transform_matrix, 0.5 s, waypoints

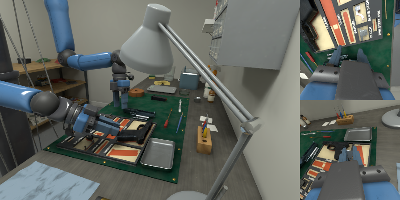R 534 -94 86, 83 37 -42, 36 -93 -11, 19. L 445 141 71, 8 -15 -99, -88 45 -14, 50. Base. Camera 765 -539 374, -23 91 -34, 96 26 5
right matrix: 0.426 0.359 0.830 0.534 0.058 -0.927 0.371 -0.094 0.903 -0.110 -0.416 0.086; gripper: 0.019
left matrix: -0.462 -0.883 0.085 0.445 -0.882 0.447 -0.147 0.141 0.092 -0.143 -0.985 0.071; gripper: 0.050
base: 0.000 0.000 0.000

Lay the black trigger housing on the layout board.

right matrix: 0.596 0.128 0.793 0.476 0.033 -0.990 0.135 -0.051 0.802 -0.054 -0.595 0.058; gripper: 0.000
left matrix: 0.053 -0.984 0.169 0.481 -0.983 -0.081 -0.164 0.244 0.175 -0.157 -0.972 0.075
